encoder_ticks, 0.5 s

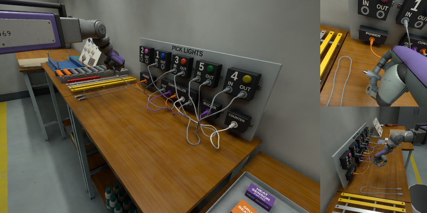R joints -22 91 55 -4 -58 49, 646 261 152, -6 40 -91, 94 -29 -19, 0, tips 17 37 104, 19 57 102, 7 33 70, -8 28 63, -17 31 56. Torso joints 693. Base. Camera 257 -513 390, 61 64 -46, 74 -67 6
1800,3083,55,2006,1383,2607,0,17,37,104,19,57,102,7,33,70,-8,28,63,-17,31,56,693,0,0,2048

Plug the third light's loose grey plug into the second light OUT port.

1754,3100,117,1788,1271,3104,0,22,62,84,25,36,84,7,33,70,-9,28,63,-16,31,56,693,0,0,2048
